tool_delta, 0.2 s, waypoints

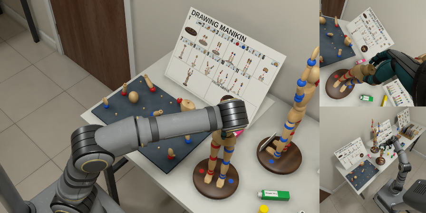R 178 809 618, -3 100 1, 38 0 92, 38, tips 12 14 105, 21 63 105, 5 65 105. Base. Camera 1885, -1 76 65, 100 1 0

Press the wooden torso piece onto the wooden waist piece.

R500500500500500500507t501496500i500505500m500503500 B500500500
